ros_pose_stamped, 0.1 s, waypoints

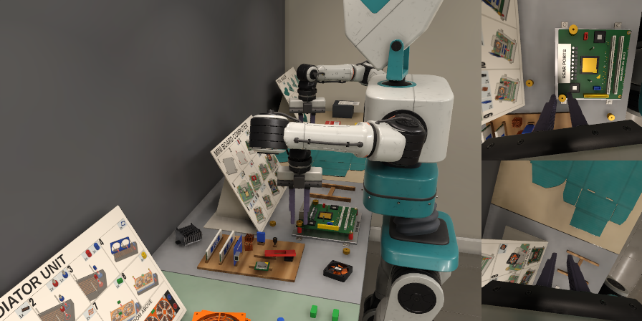R 370 -310 168, 0 0 -100, -97 -23 0, 26. L 318 79 52, 0 0 -100, -99 -15 0, 27. Base. Camera 81 1303 722, 30 -88 -36, -95 -31 -3
right_pose: {position: {x: 0.3698, y: -0.3101, z: 0.1680}, orientation: {x: 0.784, y: -0.621, z: -0.001, w: 0.000}}
right_gripper: {position: 0.0264}
left_pose: {position: {x: 0.3180, y: 0.0791, z: 0.0522}, orientation: {x: -0.759, y: 0.651, z: 0.001, w: 0.001}}
left_gripper: {position: 0.0268}
base: {forward: 0.0000, left: 0.0000, turn_left: 0.000}

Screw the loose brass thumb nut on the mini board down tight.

right_pose: {position: {x: 0.3695, y: -0.3098, z: 0.1677}, orientation: {x: 0.784, y: -0.620, z: 0.001, w: 0.001}}
right_gripper: {position: 0.0260}
left_pose: {position: {x: 0.3183, y: 0.0791, z: 0.0520}, orientation: {x: -0.899, y: 0.438, z: 0.001, w: 0.000}}
left_gripper: {position: 0.0278}
base: {forward: -0.0002, left: 0.0000, turn_left: 0.000}
